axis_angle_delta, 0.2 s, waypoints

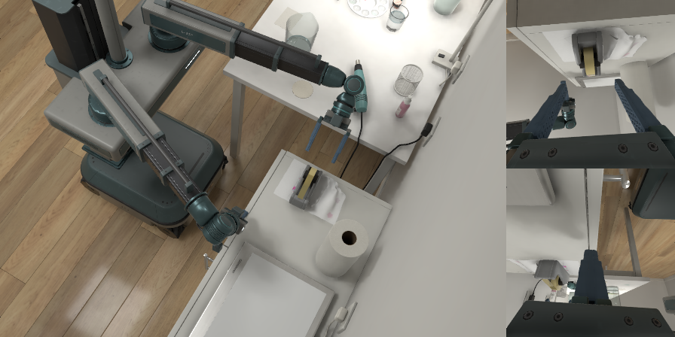R 588 -244 850, 5 59 -80, -100 8 0, 0. L 710 40 912, 4 -84 -54, 100 4 1, 80. Camera 811 -786 2423, -16 40 -90, 87 49 6

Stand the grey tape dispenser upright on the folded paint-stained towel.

right position: 0.0 0.0 0.0; gripper: 0.0
left position: 0.0 0.5 0.7; rotation: -1.00 0.02 0.04 2.3
